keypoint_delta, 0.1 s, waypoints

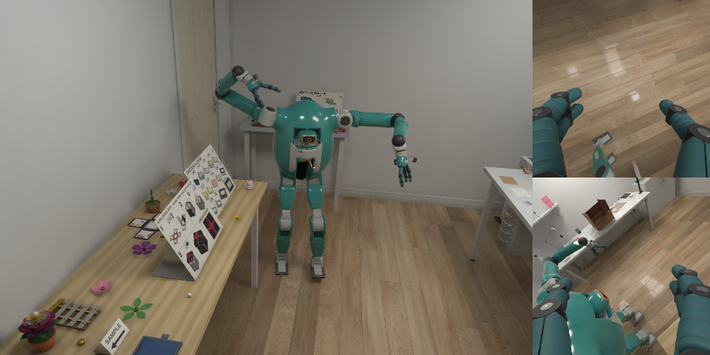R 29 515 2164, 77 50 -41, -62 40 -68, 126, tips 0 -75 146, 12 74 147, -12 74 147. L 794 946 2024, 21 93 -30, -56 -13 -82, 103, tips 0 60 146, 12 -59 147, -12 -59 147. Base. Camera 1068, 1 42 91, 100 -1 0

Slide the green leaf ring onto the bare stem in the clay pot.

R500501499499499501501499499 L501501499501500504496499497t500500500i500500500m500500500 B552530462
